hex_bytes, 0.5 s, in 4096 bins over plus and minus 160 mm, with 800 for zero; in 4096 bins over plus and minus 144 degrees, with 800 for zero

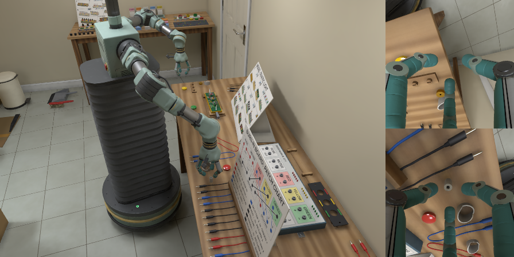R 38 956 999, 1 100 0, -68 0 74, 40, tips 0 -28 147, 24 14 146, -24 14 147. L -115 939 1980, 0 100 0, -38 0 92, 41, tips 0 29 146, 25 -14 146, -25 -14 146. Base. Camera 1016, -2 58 81, 100 4 0

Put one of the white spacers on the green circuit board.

8037E298D800800800D0F80081D7FD7EC7F48008267F17FE800800800800800800B5C800800800800800800800800800800800800
